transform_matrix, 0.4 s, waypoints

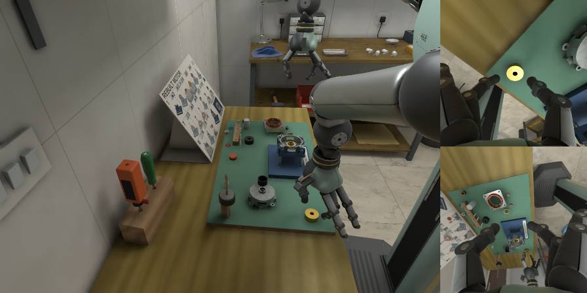R 420 -233 1080, 1 18 -98, -100 5 0, 48, tips 0 -34 145, 23 100 132, 0 32 146, -23 100 132. L 369 237 906, 0 0 -100, 71 -71 0, 48, tips 0 33 145, 23 -103 129, 0 -32 147, -23 -102 129. Base. Camera 489 771 1459, 19 -79 -58, -98 -20 -4
right matrix: -0.046 -0.999 0.010 0.420 -0.983 0.047 0.177 -0.233 -0.177 -0.002 -0.984 1.080; gripper: 0.048; thumb: 0.000 -0.034 0.145; index: 0.023 0.100 0.132; middle: 0.000 0.032 0.146; ring: -0.023 0.100 0.132
left matrix: 0.707 0.708 -0.003 0.369 0.708 -0.707 0.001 0.237 -0.002 -0.002 -1.000 0.906; gripper: 0.048; thumb: 0.000 0.033 0.145; index: 0.023 -0.103 0.129; middle: 0.000 -0.032 0.147; ring: -0.023 -0.102 0.129
base: 0.000 0.000 0.000

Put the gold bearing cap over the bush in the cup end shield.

right matrix: -0.046 -0.999 0.010 0.419 -0.983 0.047 0.177 -0.233 -0.177 -0.002 -0.984 1.080; gripper: 0.049; index: 0.023 0.104 0.128; middle: 0.000 0.032 0.147; ring: -0.023 0.104 0.128
left matrix: 0.706 0.708 -0.003 0.370 0.708 -0.706 0.001 0.234 -0.001 -0.002 -1.000 0.879; thumb: 0.000 0.034 0.145; index: 0.023 -0.102 0.130; ring: -0.023 -0.103 0.129
